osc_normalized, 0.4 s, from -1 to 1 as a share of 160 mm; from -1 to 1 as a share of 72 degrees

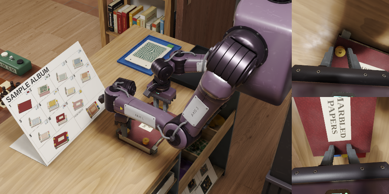R 432 -31 50, 0 0 -100, 100 0 0, 30. L 476 144 55, 0 0 -100, 28 -96 0, 33. Base. Camera -226 1040 1204, 43 -63 -65, -83 -56 0

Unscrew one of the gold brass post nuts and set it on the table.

[0.000, 0.000, 0.000, 0.000, 0.000, 0.000, 0.45, 0.004, -0.004, -0.005, -0.002, 0.001, -0.420, 0.40, 0.000, 0.000, 0.000]
